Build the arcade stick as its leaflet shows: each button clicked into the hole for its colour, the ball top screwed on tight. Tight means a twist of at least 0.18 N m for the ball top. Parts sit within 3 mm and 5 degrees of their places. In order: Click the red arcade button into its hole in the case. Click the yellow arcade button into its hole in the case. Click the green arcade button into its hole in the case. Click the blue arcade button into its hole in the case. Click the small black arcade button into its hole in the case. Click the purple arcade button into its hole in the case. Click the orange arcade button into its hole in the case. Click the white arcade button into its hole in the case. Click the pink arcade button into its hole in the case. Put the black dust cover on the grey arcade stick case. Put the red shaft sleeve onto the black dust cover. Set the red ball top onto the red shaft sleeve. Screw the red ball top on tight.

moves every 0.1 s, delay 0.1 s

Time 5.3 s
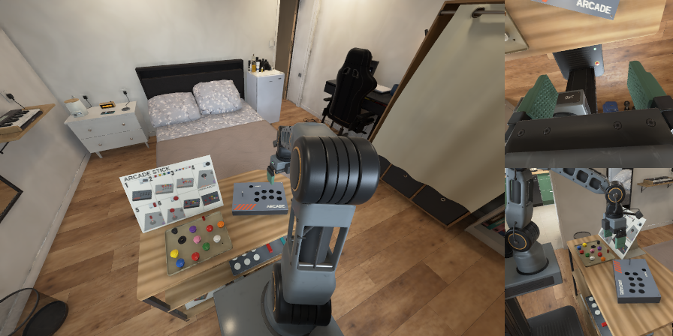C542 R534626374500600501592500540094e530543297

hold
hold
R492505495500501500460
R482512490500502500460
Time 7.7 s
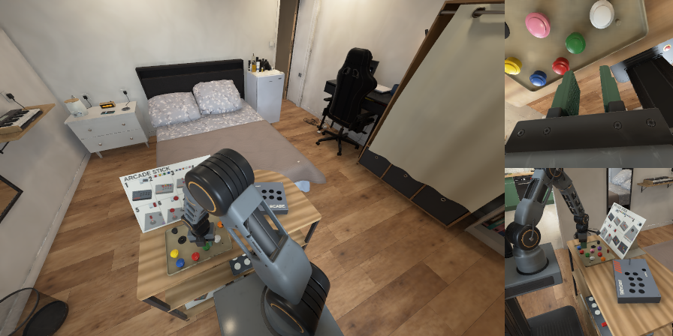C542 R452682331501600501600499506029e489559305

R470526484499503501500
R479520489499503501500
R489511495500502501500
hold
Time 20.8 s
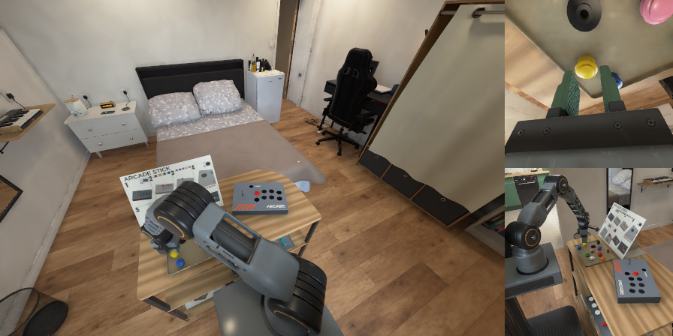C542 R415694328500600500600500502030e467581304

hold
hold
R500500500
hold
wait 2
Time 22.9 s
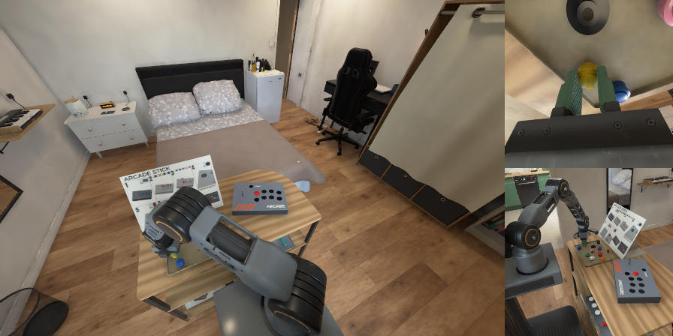C542 R415699328500600500600500502023e465585305

R517480514
R529477523
R538480530
R541483533
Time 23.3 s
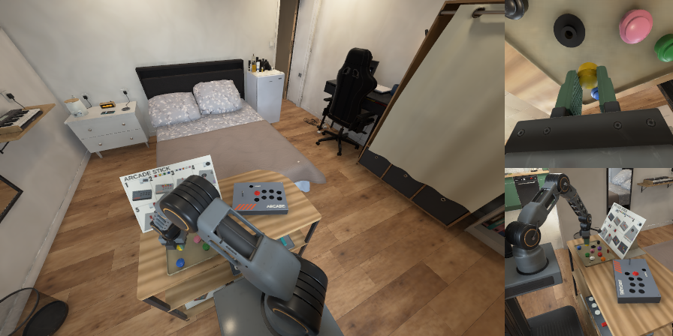C542 R424691335499600500600501502023e470578308

R542486534
R543489534
R543490534
R544491534
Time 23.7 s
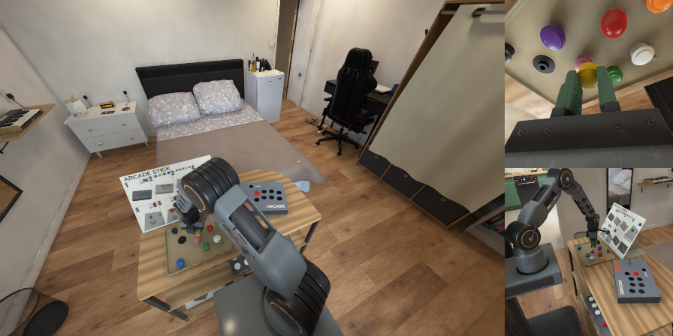C542 R444685351499600500600501502023e484569316

R543492534
R543494535
R544494535
R543495534
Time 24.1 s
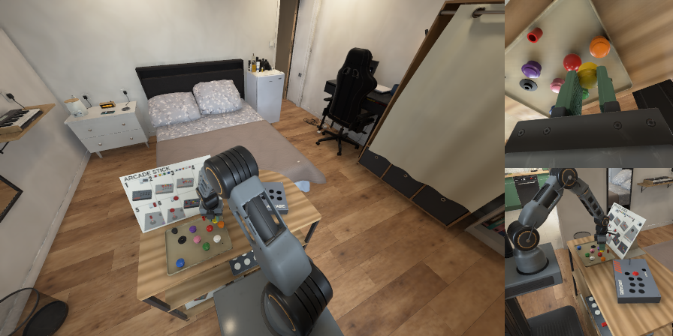C542 R463682365500600500600500502023e494567323

R543495534
R543496535
R544497535
R543497535
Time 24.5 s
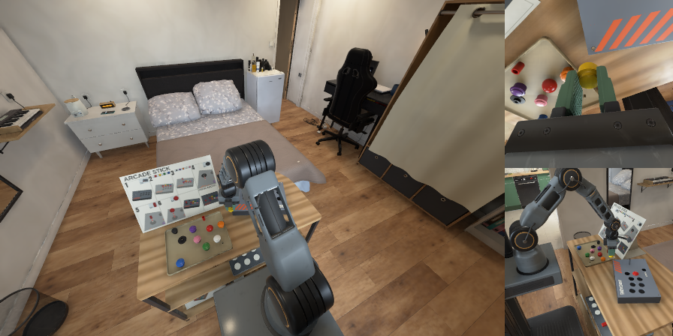C542 R479681378500600500600500502023e502567328

R543498535500500500500
R544499535
R544500535
R543500535
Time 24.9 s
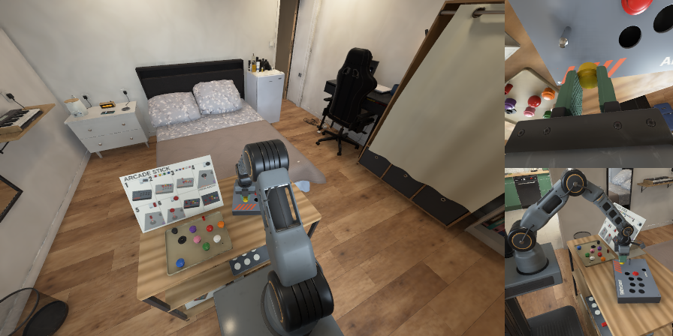C542 R499680394500600500600500502023e514571336

R543502534
R543504534
R538506530
R528509522
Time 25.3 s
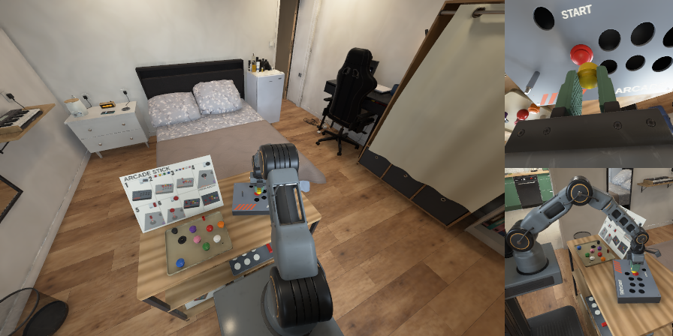C542 R517681408500600500600500502023e523579342

R516509513
R506505506
R501501501
hold
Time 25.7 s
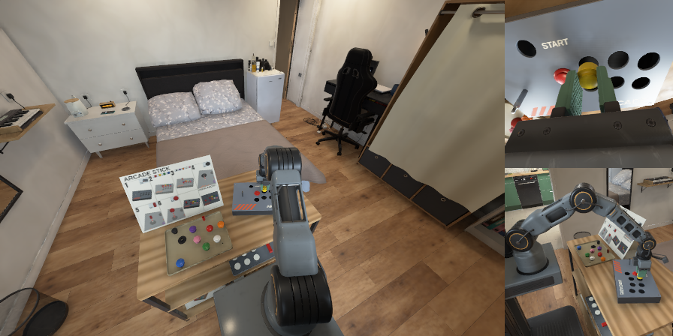C542 R521684411500600500600500502023e525582345

hold
hold
R500504501
R500508501
R500509501
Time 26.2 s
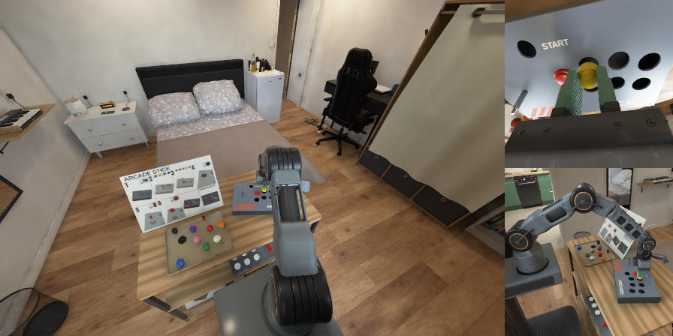C542 R521685412500600500600500502023e525583345

R500508500
R500509500
R500511500
R500513500
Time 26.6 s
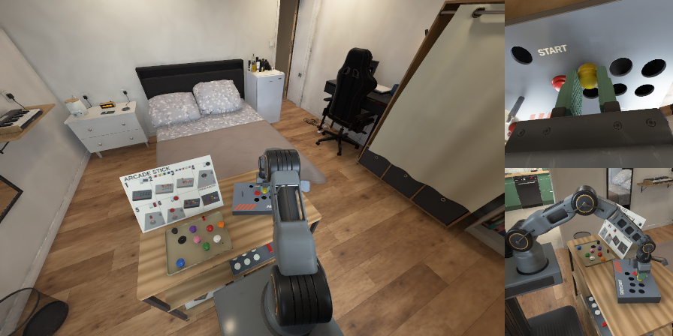C542 R521689412500600500600500502023e525586347

R500511500
R500508500
hold
R500503501
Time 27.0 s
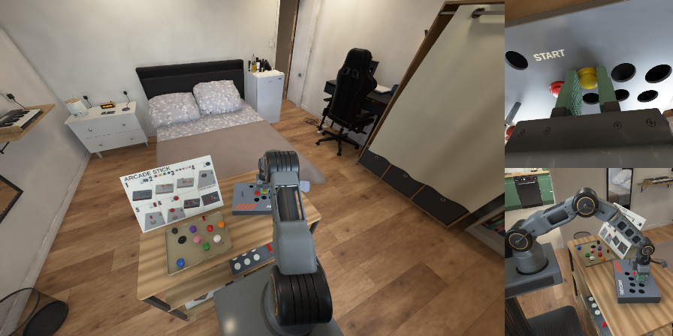C542 R521691412500600500600500502023e525587348

R500499501
R500498501
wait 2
R500498501500500500510
R500498501500500500507
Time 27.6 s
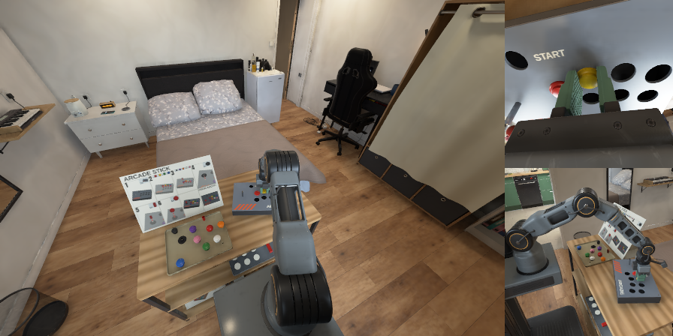C542 R521691412500600500600500502023e525587347

hold
hold
R498494498
R495485495
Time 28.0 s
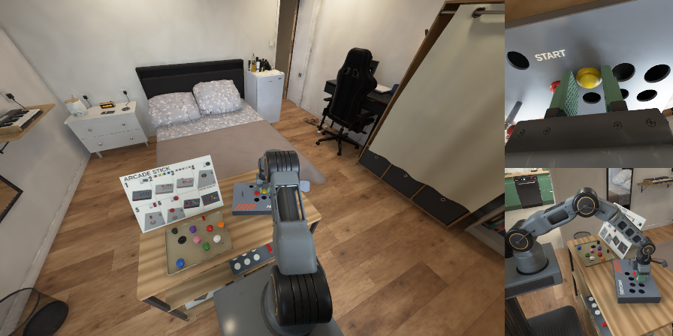C542 R521690412500600500600500502033e525587347

R488479487
R478480475
R469483467
R465489463
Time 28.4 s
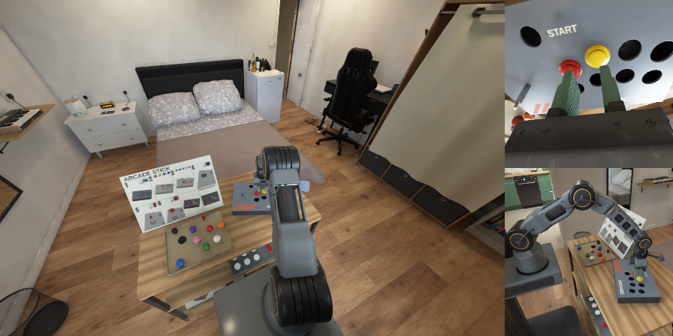C542 R516683406500600500600500502030e522579342

R464495462
R464499461
R464501461
R464502461
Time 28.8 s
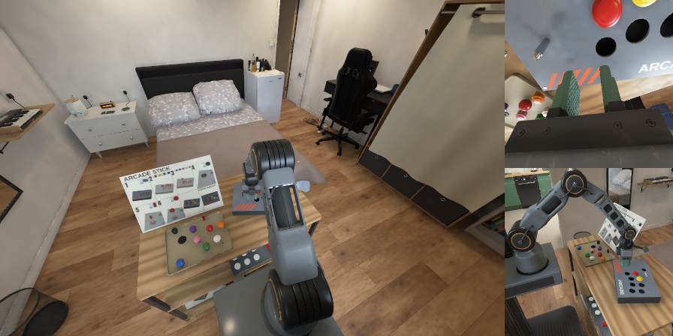C542 R499680389500600500600500502030e513568333

R464503461
R464505462
R464506462
R464508462
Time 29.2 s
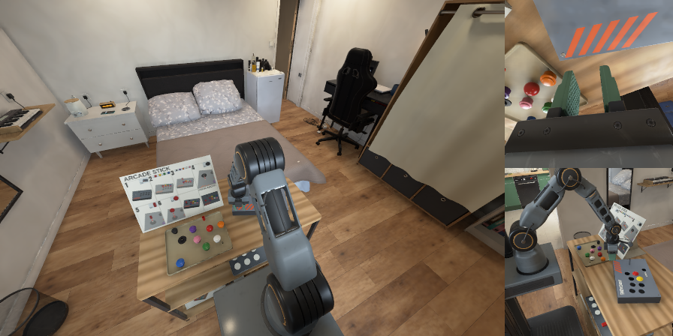C542 R486682374500600500600500502030e506565328

R464508462500500500500
R465509462
R465509462
R465511462
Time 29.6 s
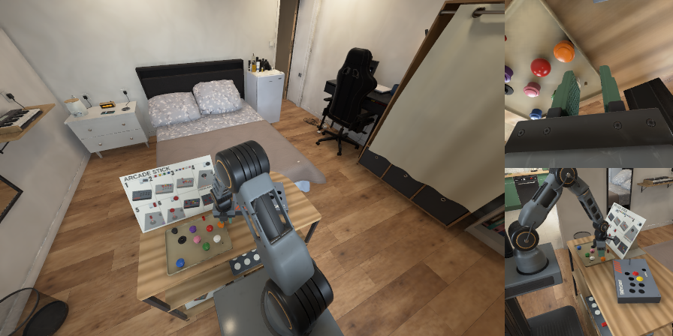C542 R469686357500600500600500502030e494564320

R464512463
R466513463
R471513469
R478513476
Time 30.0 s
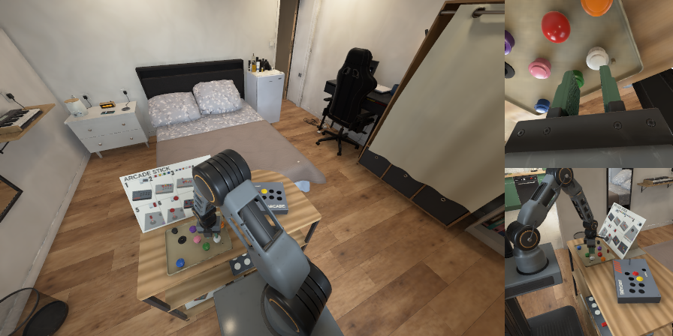C542 R456690343500600500600500502030e486567315

R486510486
R494505495
hold
hold
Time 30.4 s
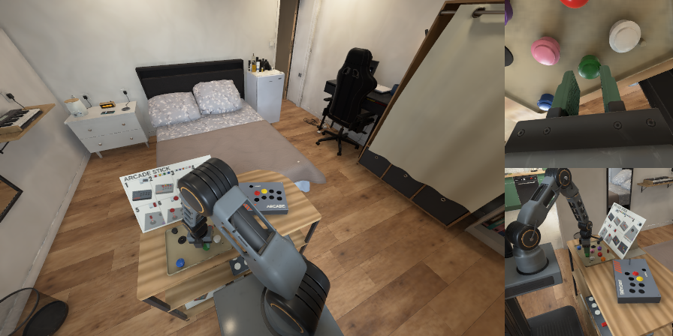C542 R449694336500600500600500502030e481570312

R500500500
hold
hold
R501506499
R501512499
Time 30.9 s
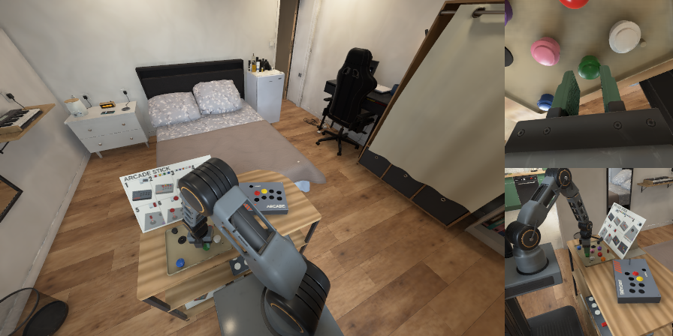C542 R449694336500600500600500502030e480570312

R501513499
R500511500
R500506500
hold
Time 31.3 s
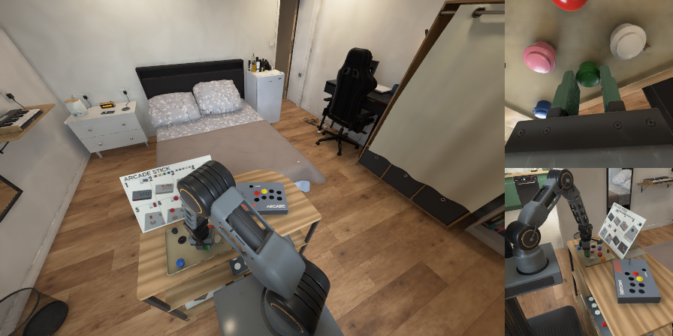C542 R449699336500600500600500502030e478573314

hold
R500501500500500500470
hold
hold
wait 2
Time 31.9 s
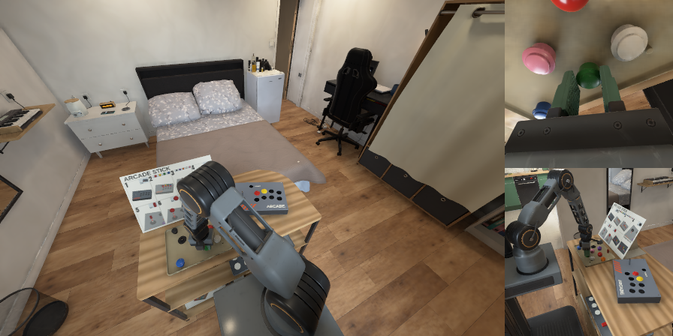C542 R449699336500600500600500502029e478573314

hold
R501496501
R503486502
R508474507
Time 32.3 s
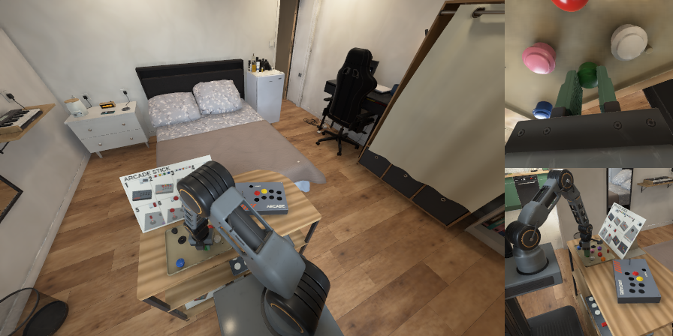C542 R449699336500600500600500502023e479573314

R516465515
R525465524
R532471530
R535479533
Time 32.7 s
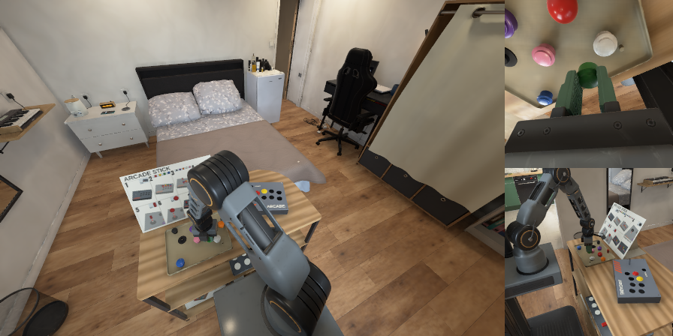C542 R458684343499600500600501502023e491562313

R537485535
R538489536
R538492536
R539494536
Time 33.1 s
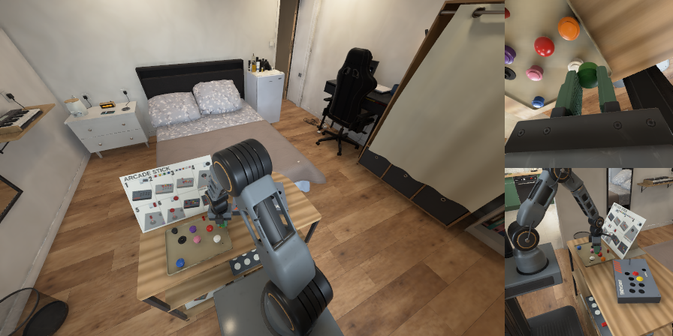C542 R473678358500600500600500502023e502559318

R539496536
R539497537
R539499537
R540501537
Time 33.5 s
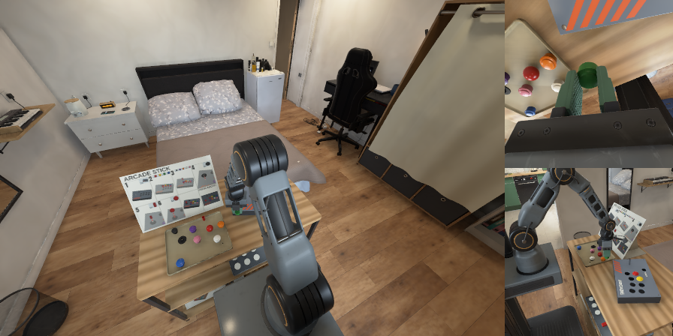C542 R488676371500600500600500502023e508560323

R539502537
R539503537500500500500
R539504537
R539505537
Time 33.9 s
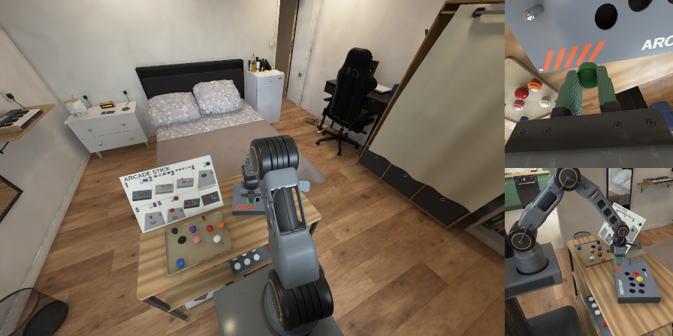C542 R504677386500600500600500502023e517565331

R539506536
R539508536
R538510536
R533510531
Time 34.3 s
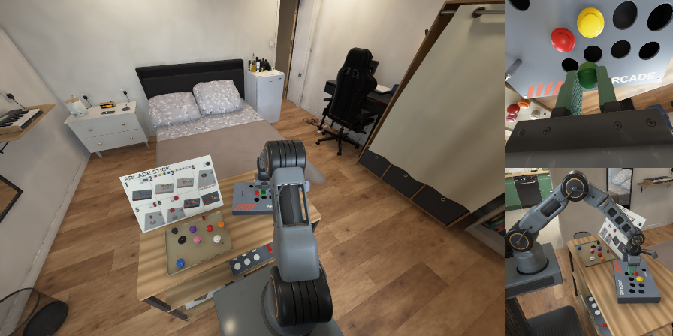C542 R523680403500600500600500502023e527576341

R524510523
R515508514
R506505506
hold
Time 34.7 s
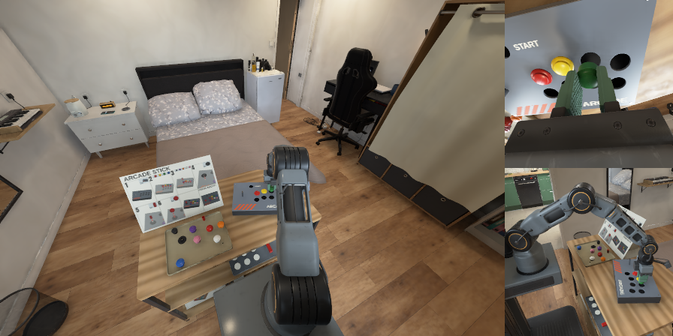C542 R532684411500600500600500502023e531582345

hold
hold
hold
R500504501
R500508501
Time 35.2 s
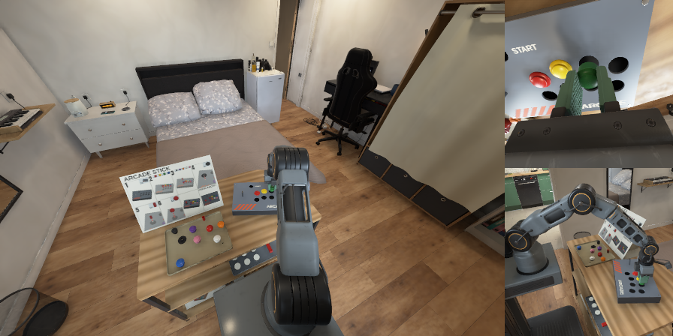C542 R532684412500600500600500502023e531583345

R500509500
R500508500
R500509500
R500511500
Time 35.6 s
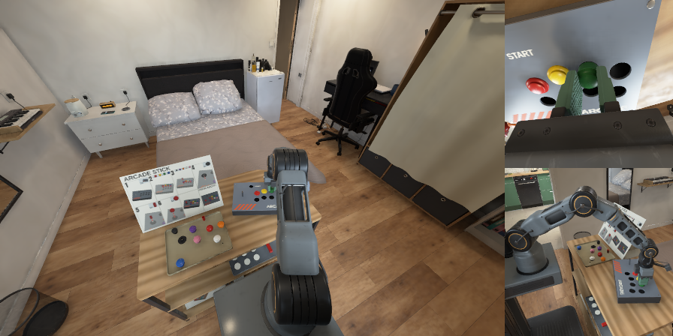C542 R532688412500600500600500502023e531585346

R500512500
R500511500
R500508500
hold
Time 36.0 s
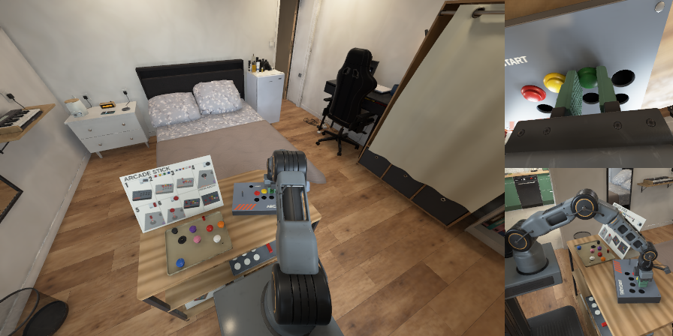C542 R532691412500600500600500502023e531587348

R500502500
R500498500
R500497500
hold
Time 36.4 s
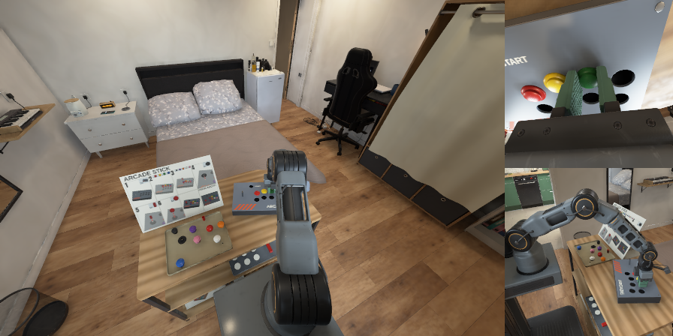C542 R532691411500600500600500502023e531587347

hold
R500497500500500500510
R500497500500500500507
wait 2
R500500500
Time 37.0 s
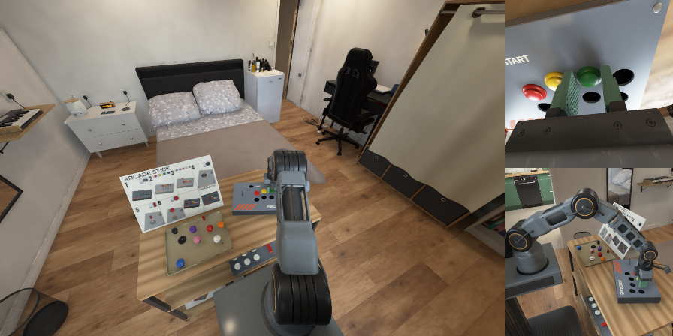C542 R532690412500600500600500502030e531586347

hold
R498495498
R495485496
R487477489
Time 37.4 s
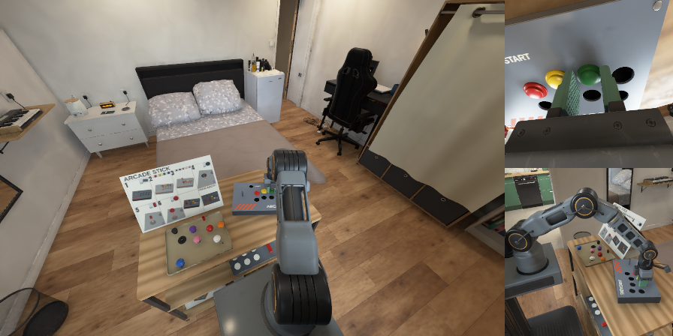C542 R531688411500600500600500502030e530584346

R475475479
R466479470
R461484466
R460491464
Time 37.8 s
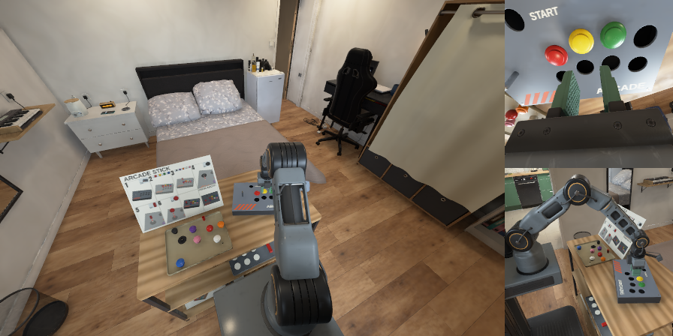C542 R518679400500600500600500502030e524572338

R459495464
R458498463
R458499463
R459501464
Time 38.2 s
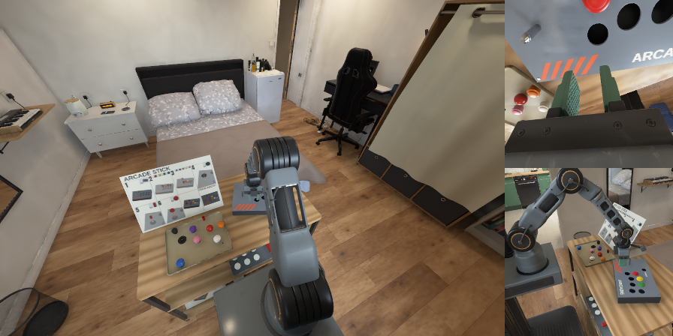C542 R501677385500600500600500502030e515565330

R459502464
R459504465
R459504464
R459505464
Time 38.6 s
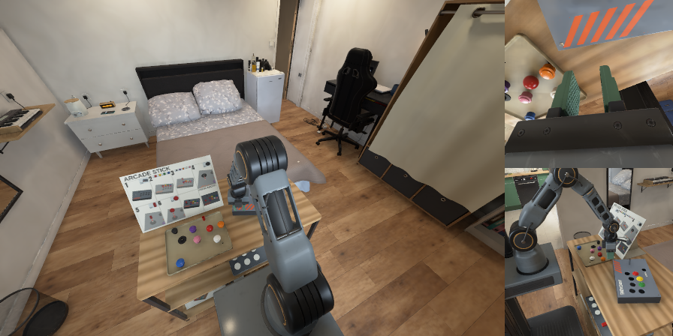C542 R486679372500600500600500502030e508562326

R459506464500500500500
R460507465
R460507465
R459508464
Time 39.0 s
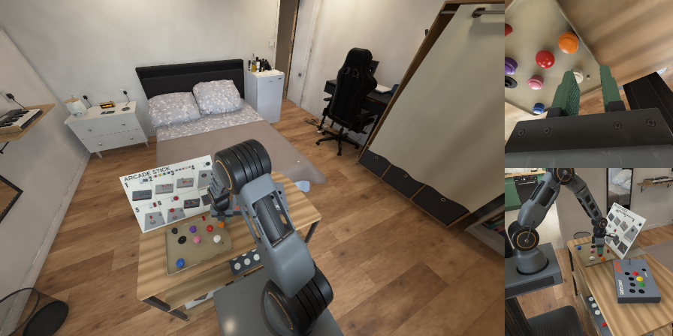C542 R469681357500600501600500502030e498562319

R459509464
R459509465
R459510466
R459511465
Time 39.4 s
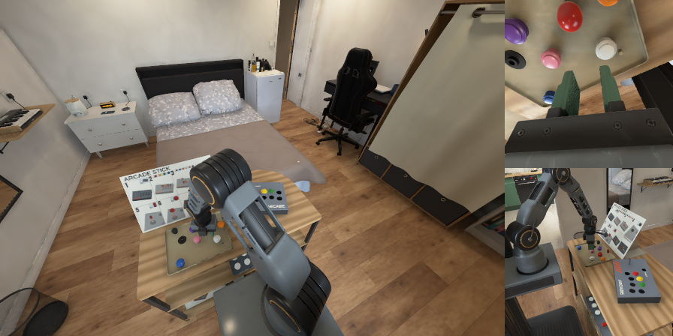C542 R451685342500600500600500502030e488564313

R459511465
R459512465
R460513466
R465514470
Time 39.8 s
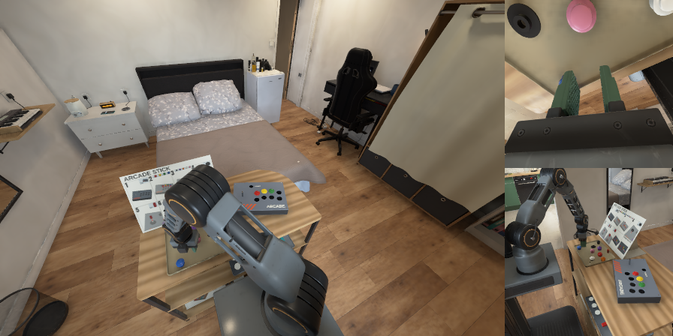C542 R434690327500600500600500502030e477569306

R473513478
R484509487
R493504494
R498501499500500500500
